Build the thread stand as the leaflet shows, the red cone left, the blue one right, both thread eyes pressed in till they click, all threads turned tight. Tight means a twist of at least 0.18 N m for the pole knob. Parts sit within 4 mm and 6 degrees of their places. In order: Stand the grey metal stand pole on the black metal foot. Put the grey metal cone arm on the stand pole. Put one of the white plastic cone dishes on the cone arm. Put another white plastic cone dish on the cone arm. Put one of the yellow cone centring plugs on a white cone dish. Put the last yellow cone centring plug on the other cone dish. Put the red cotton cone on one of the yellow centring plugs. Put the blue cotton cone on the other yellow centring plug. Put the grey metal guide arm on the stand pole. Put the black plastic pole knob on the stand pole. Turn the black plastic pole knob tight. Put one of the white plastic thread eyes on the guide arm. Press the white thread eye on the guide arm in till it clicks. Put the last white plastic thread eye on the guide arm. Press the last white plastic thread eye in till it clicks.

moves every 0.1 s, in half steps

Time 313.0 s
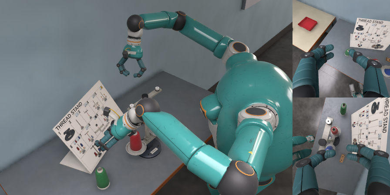C538 R471662505483595474409496542024t500478630i512519630m488520630e531626571 L452665412434571524534500594038t500528646i512473646m488473646e540632341

R500490588478554511500
R501492586479554512500
R503494587480554515500
R503498587483556517500
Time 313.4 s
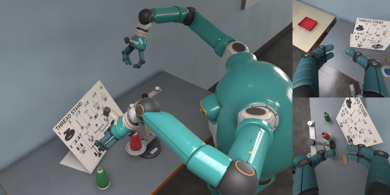C538 R470660523462588470434497575024t500478630i512519630m488520630e547628588 L452664412434571524534500594038t500528646i512473646m488473646e540632341

R503500587485556519500
R502502584485554521500
R502504584490554522500e574502534
R502508582492550522500e565500526
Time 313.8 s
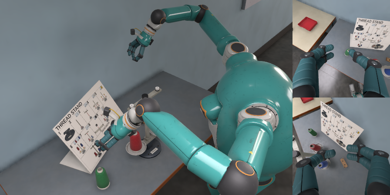C538 R470661542439577482470499596024t500478630i512519630m488520630e564630598 L452664412434571524534500594038t500528646i512473646m488473646e540632341

R501510576495542518500e552502519
R499518560496528512500
R499516540
R500510522
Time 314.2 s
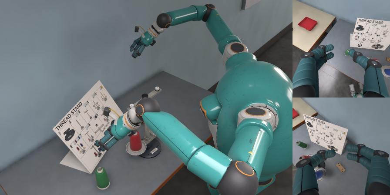C538 R470663555429570494491500600024t500478630i512519630m488520630e572631601 L452664412433571524533500594038t500528646i512473646m488473646e540632341

R500504507
hold
hold
hold
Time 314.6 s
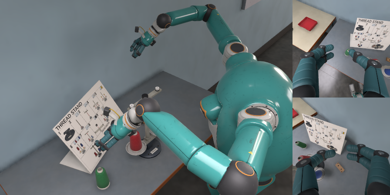C538 R470664556429571494491500600024t500478630i512519630m488520630e573631601 L452664412433571524533500594038t500528646i512473646m488473646e540632341

hold
hold
hold
hold
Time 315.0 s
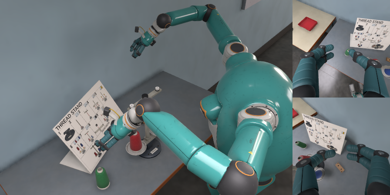C538 R470664556429571494491500600024t500478630i512519630m488520630e573631601 L452664412434571524533500594038t500528646i512473646m488473646e540632341

done
